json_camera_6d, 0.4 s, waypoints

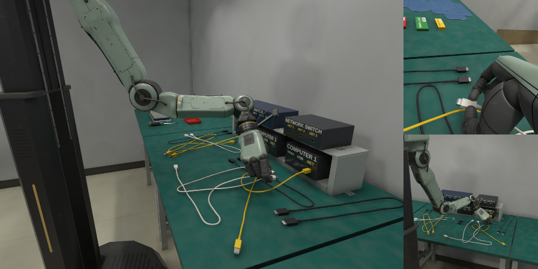R 217 142 728, 41 90 17, -32 31 -90, 2, tips 21 41 129, 25 70 132, 8 54 75, -14 52 67. Base. Camera 1211, -2 -95 -30
{"arm": {"position": [0.217, 0.142, 0.728], "rotation": [0.858, -0.311, -0.409, -0.315, 0.310, -0.897], "gripper": 0.002, "thumb": [0.021, 0.041, 0.129], "index": [0.025, 0.070, 0.132], "middle": [0.008, 0.054, 0.075], "ring": [-0.014, 0.052, 0.067]}, "base": [0.000, 0.000, 0.000]}

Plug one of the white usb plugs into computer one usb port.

{"arm": {"position": [0.253, 0.121, 0.771], "rotation": [0.899, -0.410, -0.151, -0.017, 0.312, -0.950], "gripper": 0.000, "thumb": [0.023, 0.052, 0.124], "index": [0.027, 0.058, 0.125], "middle": [0.008, 0.054, 0.075], "ring": [-0.014, 0.052, 0.068]}, "base": [0.000, 0.000, 0.000]}
